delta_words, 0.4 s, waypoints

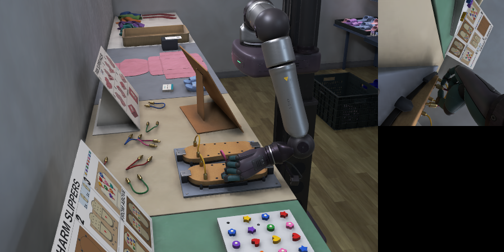R 84 638 1056, -73 34 59, -61 6 -79, 3, tips 17 36 106, 18 63 108, 6 45 63, -10 43 56, -22 41 51. Base. Camera 689, -2 42 91, 100 4 0

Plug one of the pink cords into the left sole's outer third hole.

R left 2 up 11 near 1 open 2t500497500i500499500m500499504r500498503l500499502 B500500500
